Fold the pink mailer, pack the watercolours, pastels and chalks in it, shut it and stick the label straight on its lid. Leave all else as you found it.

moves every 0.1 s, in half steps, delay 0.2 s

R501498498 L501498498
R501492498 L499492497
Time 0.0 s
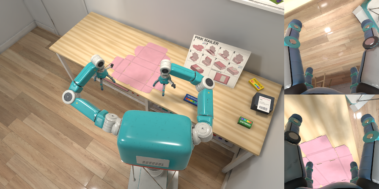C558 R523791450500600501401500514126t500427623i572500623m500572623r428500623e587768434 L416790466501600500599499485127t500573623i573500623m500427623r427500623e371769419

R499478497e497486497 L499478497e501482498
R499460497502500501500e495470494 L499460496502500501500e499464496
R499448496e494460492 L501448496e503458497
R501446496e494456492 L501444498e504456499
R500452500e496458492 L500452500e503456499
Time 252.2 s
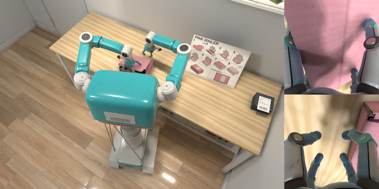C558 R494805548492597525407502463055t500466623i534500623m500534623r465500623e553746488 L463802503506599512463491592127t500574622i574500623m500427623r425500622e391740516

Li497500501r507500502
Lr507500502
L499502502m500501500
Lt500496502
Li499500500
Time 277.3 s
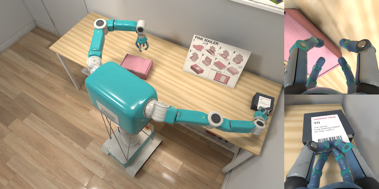C558 R688809408556537574540566437001t500494622i508500624m500508624r491500623e588772374 L486791546500600500535500594044t500529623i528500623m500471623r472500623e413737549

R495470484t500511494i483500489r515500491e491494422
R488456471500500500500e487484410 L499494496
R482436463
R481420460
R475410452
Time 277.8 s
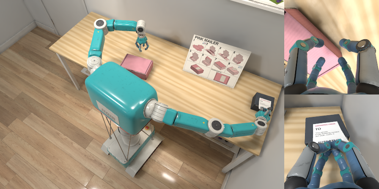C558 R687802404556537574541566436000t500494623i507500623m500507623r493500622e586770361 L486790546500600500535500594044t500529623i528500623m500471623r472500623e413737548

R475410448
R481440467
R493478489
hold
hold
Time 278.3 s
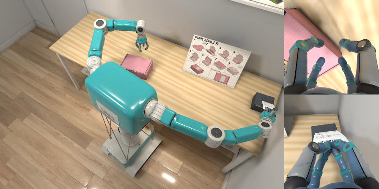C558 R681784394556537574540566436000t500494623i507500623m500507623r493500622e581757343 L486791546500600500535500594044t500529623i528500623m500471623r472500623e413737548

Rt500512493m500484490r513499492
hold
Re503484503
hold
R499492497e501484503 Le498500499
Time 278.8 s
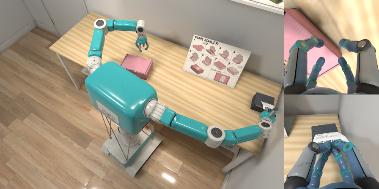C558 R682784394556537574541566437000t500495623i507500623m500507623r493500622e581757343 L486791546500600500535500594044t500529623i528500623m500471623r472500623e413737548

R490496505e495480494 Le500504500
R466492527498502499500e482458471
R439494548497504501500m501485491r513499493e471442459
R422492559497504501500m501485491r513499493e469434465
R419496564496504501500t500512492r513499492e473432481
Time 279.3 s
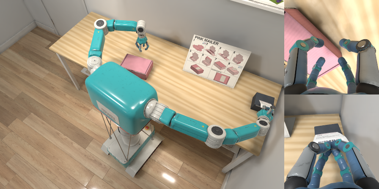C558 R677783398556538573540565436000t500495623i507500623m500507623r493500622e579750341 L486791546500600500535500594044t500529623i528500623m500471623r472500623e413737548

R434498555r513498492e482450492
R456498534r513498492e492472499
R471496520499500502500m501485491r513498493e492484498
R475496519m501485491r513498493e496486501
R474496521498502499500m501485491r512498493e496486501
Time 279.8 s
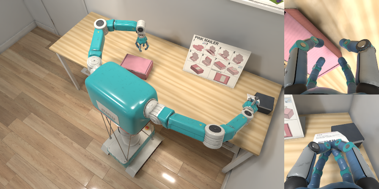C558 R661783411558540571538564433000t500495622i507500623m500507623r493500622e573736336 L486791546500600500535500594044t500529623i528500623m500471623r472500623e413737548

R474492521m501485491r513498493
R473498519m501485491r512498493
R470498522499502502500m501485491r512498493
R465496525t500513492m501485491r512498492
R465498525m501485491r512498492 L498500499
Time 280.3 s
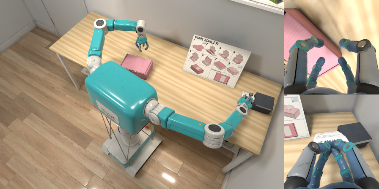C558 R654783417559541570537563432000t500495622i507500623m500507623r493500623e572733336 L486790546500600500535500594044t500529623i528500623m500471623r472500623e413737548

R467496525498502499500m501485491r512498492e494512494
R466494527m501485491r512498493
R449496541497502501500m501485491r512498493
R429488559498504499500m501485491r512498493
R431494553m501485491r512498493
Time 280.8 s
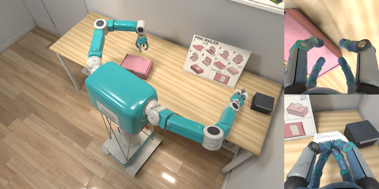C558 R643783425560543567534562430000t500495622i507500623m500507623r493500622e571735334 L486791546500600500535500594044t500529623i528500623m500471623r472500623e413737548

R449492541498504499500m501485491r512497493
R459496531m501485491r512497493
R459496531499502502500m501485491r512497493
R450496539497502501500m501485491r512497494
R432496554497504501500m501485491r512497493
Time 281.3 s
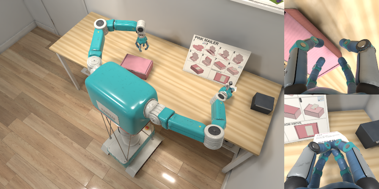C558 R630783436562544565532561428000t500495622i507500623m500507623r493500622e573737336 L486791546500600500535500594044t500529623i528500623m500471623r472500623e413737548

R418496566497504501500m501485491r512497493
R415496569496504501500m501485491r512497493
R415494569496506501500m501485491r512497493
R415494569496506501500m501485491r512497493
R414494567496504501500m501485491r512497493
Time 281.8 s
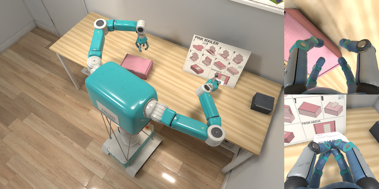C558 R608783454564547560528559424000t500495622i507500623m500507623r493500622e583762350 L486791546500600500535500594044t500529623i528500623m500471623r472500623e413737548

R414494567496504501500m501485491r512497493e519560626
R414494567497506501500m501485491r512497493e510546633
R416494568497506501500t500514491m501485491r512497493e503512635
R416494568496506501500m501486491r511497493e499476634
R416494568496506501500m501486491r511497493e491458634
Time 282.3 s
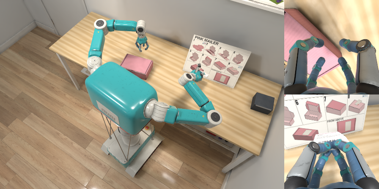C558 R585782472567549556524557421000t500495622i507500623m500507623r493500622e588774384 L486791546500600500535500594044t500529623i528500623m500471623r472500623e413737548

R416494568497506503500m501486491r511497493e482450629
R416494568497504503500m501486492r511496494e469444624
R414494567496504501500m501486492r511496494e458440619
R414494567496504501500m501486492r511496494e448438611
R413496569497504501500m501486492r511496494e438436604
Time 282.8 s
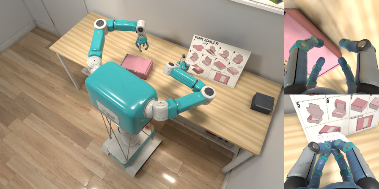C558 R564782489568552551520554418000t500495622i507500623m500507623r492500622e584764412 L486791546500600500535500594044t500529623i528500623m500471623r472500623e413737548

R416496568497506503500m501486492r511496494e427436597
R414494567497506503500m501486492r511496494e415436590
R414494567496504501500m501486492r511496494e407438580
R414494567496504501500m501486492r511496494e400438571
R416496568497504501500m501486492r511496494e390448562
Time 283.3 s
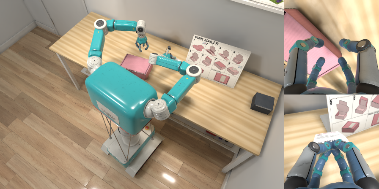C558 R541781508571554546515551416000t500495622i507500623m500507623r492500622e565746440 L486791546500600500535500594044t500529623i528500623m500471623r472500623e413738548

R433496552499502502500m501486492r511496494e415472542
R467496523499500502500m501486492r511496494
R493496502m501486492r511496494
Rm501486491r511496494
Rm501486491r511496494
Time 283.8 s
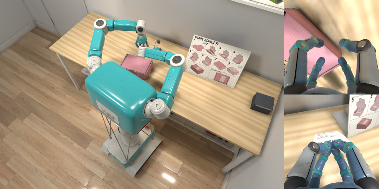C558 R526781520571556542513549414000t500495622i507500623m500506623r492500622e543736453 L486791546500600500535500594044t500529623i528500623m500471623r472500623e413737548

Rm501486491r511496494 B498500504
Rm501486492r511496494 B492500515
R499496497m501486492r511496495 B484500532
R492494498m501486492r511496495 L493494496 B477500548
Rm501486492r511495494 B471501560
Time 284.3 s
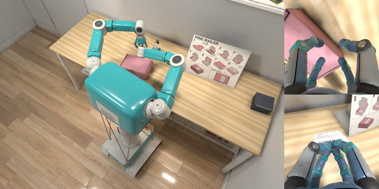C558 R520781520569556546516549415000t500495622i507500623m500506623r492500623e540736454 L479791545499600500531500595044t500529623i528500623m500471623r472500623e406737544

Rm501486492r511495494 L498498499 B467502570
R500498500m501486492r511495494 L498498499 B466503578
R498496499m501486492r511495494 B467504582
Rm501486492r511495494 B471506581
Rm501486492r511495494 B477508573
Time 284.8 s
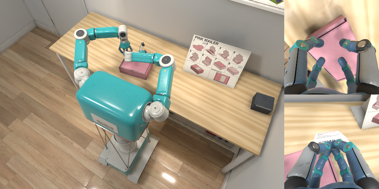C558 R494781516561556556530550418000t500495622i507500623m500506623r493500623e527736454 L450791534500600500515500599044t500529623i528500623m500471623r472500623e381737524

Rm501486492r511495494 B485509559
Rm501486492r510495494 B493511541
R502500501m501486492r510495494
Rm501486492r510495494 L504498501
R504496495m501486492r510495494 L503494497
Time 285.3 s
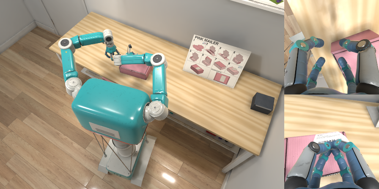C558 R473781515552556565542549424000t500495622i507500623m500506623r493500623e514736458 L427791526500600500500500600044t500529623i528500623m500471623r472500623e359737503

Rm501486492r510495494
Rm501486492r510495494
Rm501486492r510495494
Rm501486492r510495494
R499496497m501486492r510495495
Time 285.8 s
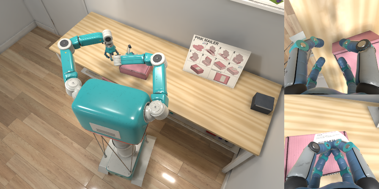C558 R473781515551556565543549424000t500495622i507500623m500506623r492500622e513736459 L426791525500600500499500600044t500529623i528500623m500471623r472500623e357737501

Rm501486492r510495495
R500502500m501486492r511495495 L506498502 B500500500
R498518499506502508500m501486492r511495494 L534500511500506500500
R492534498510504514500m501486492r511495494 L565502519500512500500
R499544504507504511500m501486492r511495494 L588506528500514500500
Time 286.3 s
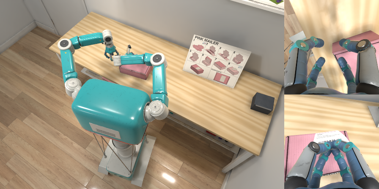C558 R472783514550556566542552425000t500495622i507500623m500506623r492500623e513737458 L428791525500600500500500600044t500529623i528500623m500471623r472500623e360738501

R502544501m501486492r511495494 L589508530500514500500
R495534488m501486492r511495494 L584502525501514498500
R492532479m501486492r511495494 L586504521503514499500
R492536479m501486492r511495494 L586508513
R492542479m501487492r511495494 L586510500
